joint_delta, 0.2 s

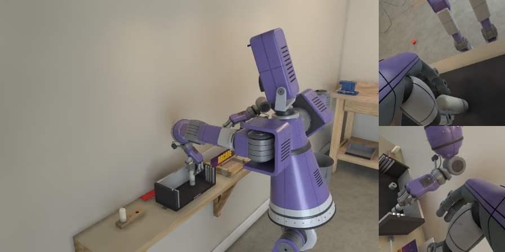R joints 54 88 -49 133 80 -31 -9, 391 -211 263, 36 11 -93, 56 77 31, 44, tips 15 17 124, 24 76 125, 6 76 125, -10 40 66. L joints 97 -1 -122 41 -43 76 51, 500 -13 92, 25 -1 -97, 90 37 23, 22, tips 15 -27 125, 24 -64 126, 6 -64 124, -10 -43 55. Torso joints 529. Base. Camera -498 1185 941, 60 -71 -36, -77 -64 -3

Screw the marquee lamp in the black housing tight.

R502501502502501499501501t500500500i500500500m500500500r500500500 L501510524517472500515502t500501500i500499500m500498500r500500500 T499 B500500500
